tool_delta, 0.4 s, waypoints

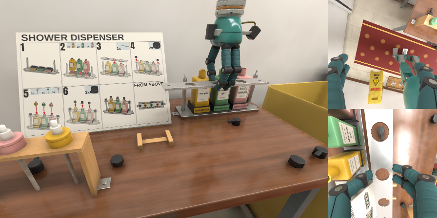R 142 116 390, -1 100 1, 20 1 -98, 35, tips 0 -26 145, 12 26 147, -12 26 147. L -445 -88 -54, 0 100 0, 89 0 45, 126, tips 0 75 145, 12 -74 147, -12 -74 147. Base. Head -27 27. Camera 265, 0 45 89, 100 0 0

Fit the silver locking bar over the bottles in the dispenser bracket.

R579439468500500500486t500512497i500490498m500490498 L500500500500500500500
